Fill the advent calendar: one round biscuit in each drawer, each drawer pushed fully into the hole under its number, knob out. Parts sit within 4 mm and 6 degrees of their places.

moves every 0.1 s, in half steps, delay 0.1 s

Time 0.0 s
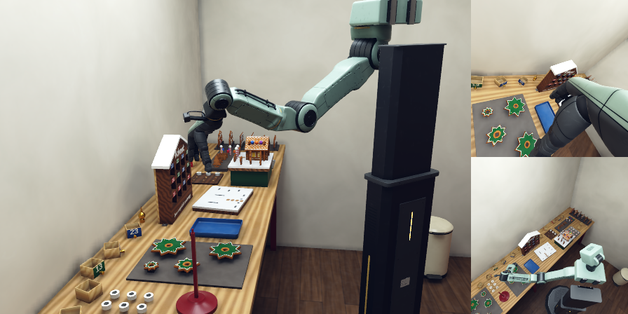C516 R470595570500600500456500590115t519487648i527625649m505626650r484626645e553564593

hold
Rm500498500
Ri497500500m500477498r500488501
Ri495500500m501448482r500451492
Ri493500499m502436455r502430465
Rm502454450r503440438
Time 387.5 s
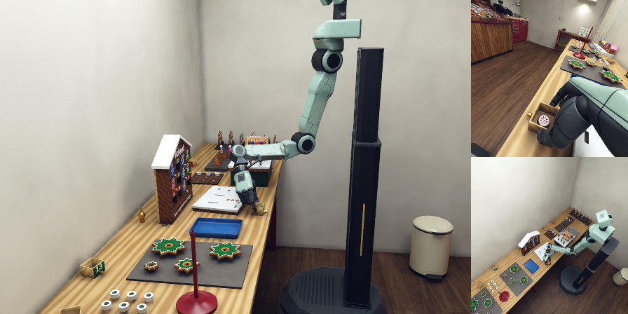C516 R519681681535593495484501401034t519520649i519592650m508554576r487552567e581625742

Rt500499500
Rt500499500i500501500
Rt500497500i500503500
Rt500495500i500506500m500499504r500499503
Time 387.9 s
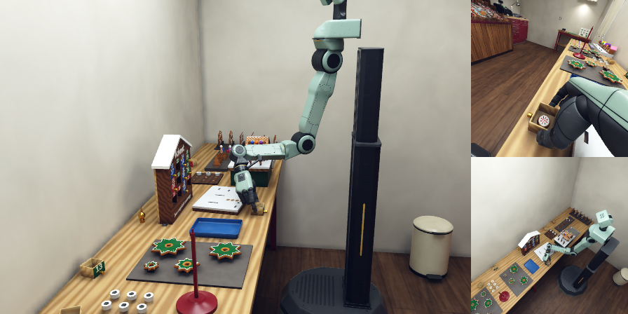C516 R519681681535594495484501401037t519518649i519594650m508554576r487551567e581625742

Ri500504500m500498508r500499506
Rt500498500m500499510r500499506
Rm500500507r500499507
Rm500501506r500499506
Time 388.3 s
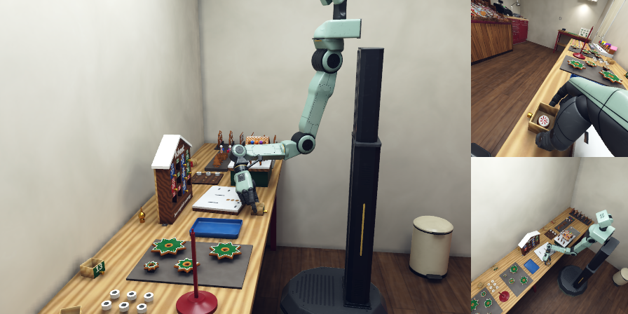C516 R519681681535594495484501401043t519513649i519599650m508552583r487549573e581625742

Rr500499505
hold
hold
R500488500
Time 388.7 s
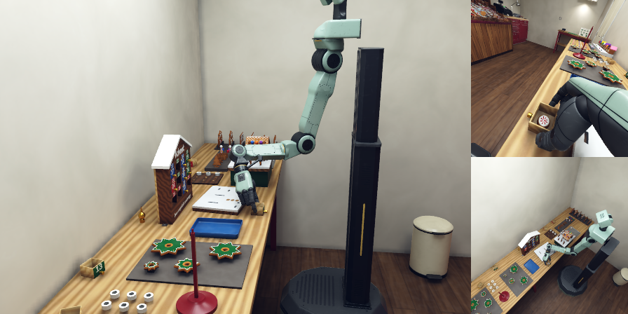C516 R519681681535594495484501401043t519514649i519599650m508553589r487548579e581625742

R500474500
R502456500
R504438499500502498500t500499500i500501500
R513420499499512498500t500497500i500503500
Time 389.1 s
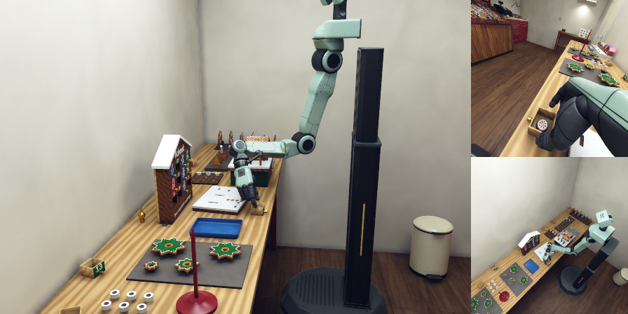C516 R519673681535594495483501401043t519514649i519599650m508553589r487548579e581625742

R525408500499522496500
R533404500499528496500
R535402498497528495500
R534400496498528493500
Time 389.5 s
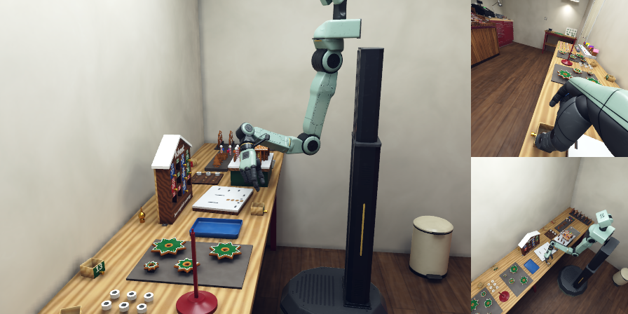C516 R525653681535593488466500406047t519511649i519601650m508553589r487548579e587626744

R532400497498530493500
R532400497498530493500
R533402498498528493500
R529410499497524495500
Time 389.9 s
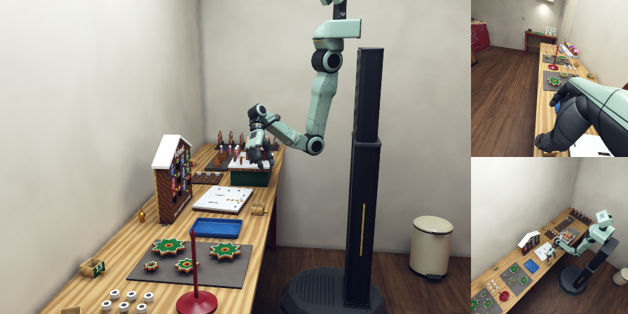C516 R532630680534591478446500416047t519511649i519601650m508553589r487548579e592627745

R525424498497520495500
R517446498499514496500
R509468498499510498500
R504484499
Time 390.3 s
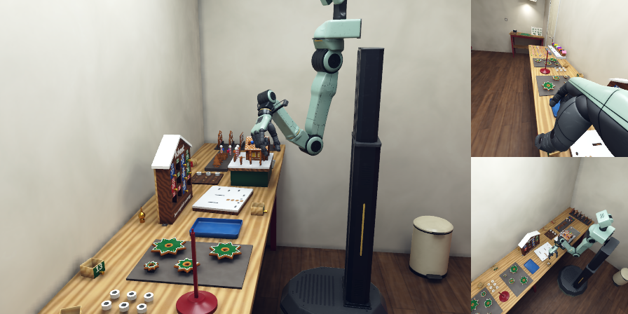C516 R537615679533590472434500424047t519511649i519601650m508553589r487548579e591627744

hold
hold
hold
hold
B500500498
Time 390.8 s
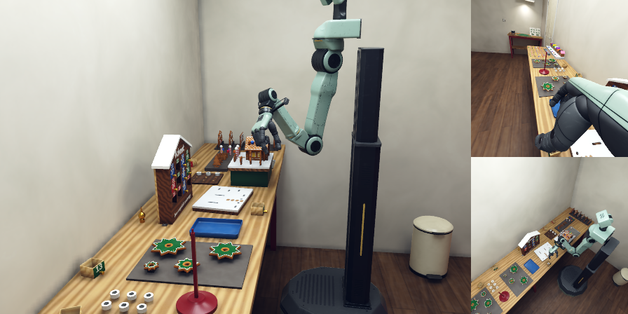C516 R538614679533590471434500425047t519511649i519601650m508553589r487548579e590627744

B500500494
B500500488
B500500483
B500500478
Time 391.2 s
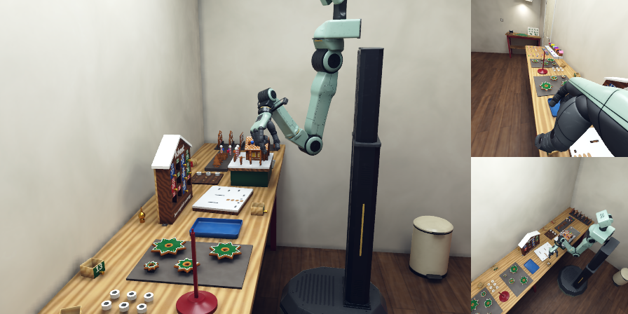C516 R536614682532590470432500427047t519511649i519601650m508553589r487548579e590627744

R500500502 B500500474
B500500469
B500500465
B500500461
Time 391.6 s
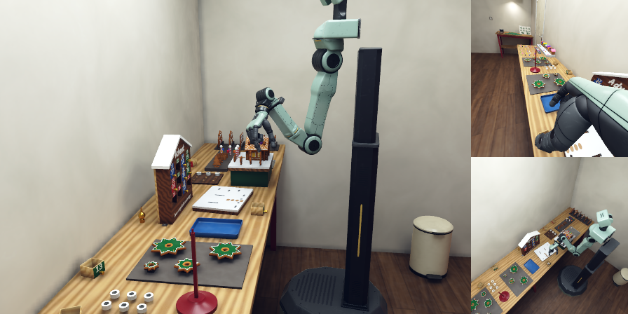C516 R531614690529590468426500433047t519511649i519601650m508553589r487548579e590627747

B500500457
B500500454
B500500450
R500500502 B500500447
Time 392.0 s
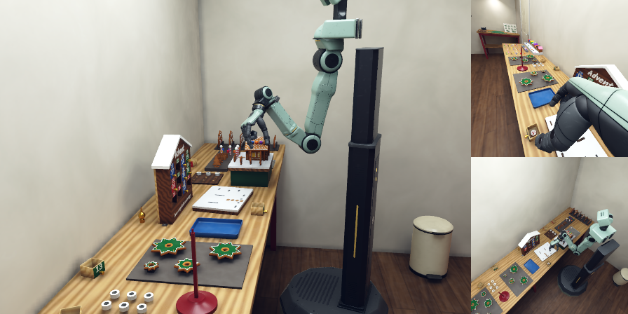C516 R524614704525590464417500444047t519511649i519601650m508553589r487548579e590627752

B500500444
B500500441
B500500439
B500500437
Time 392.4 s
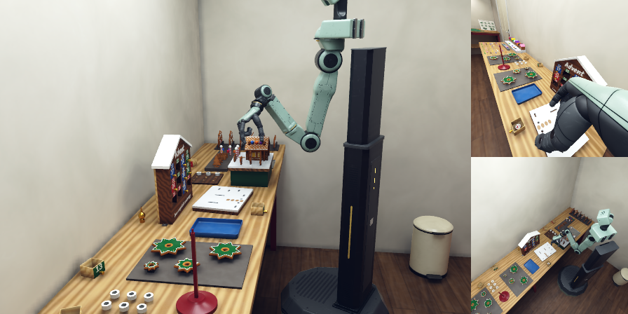C516 R518614724518590460409500460047t519511649i519601650m508553589r487548579e592627759

B500500435
B500500433
B500500433
B500500432
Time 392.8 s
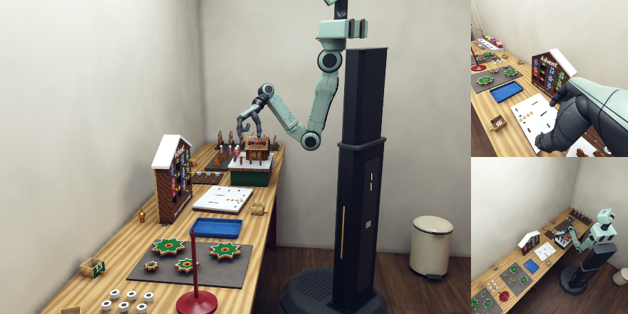C516 R515614747509590457402500479047t519511649i519601650m508553589r487548579e595627766

R500500500 B500500431
B500500431
B500500432
B500500432
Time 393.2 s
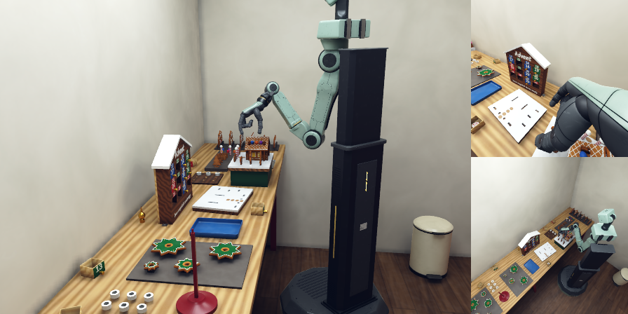C516 R518614771500590456400500501047t519511649i519601650m508553589r487548579e600627773

B500500433
B500500434
B500500436
B500500438
